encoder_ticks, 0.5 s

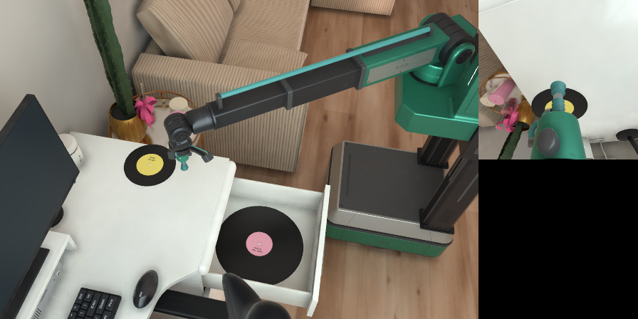R joints -34 87 216 204 0 -87 34, 795 501 805, 0 0 -100, 0 100 0, 40. Torso joints 545. Camera 453 1276 1949, 12 -59 -80, -98 -21 0
1663,3038,216,204,2050,1057,2431,40,545

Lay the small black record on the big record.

1713,3020,250,239,2049,1077,2381,40,545
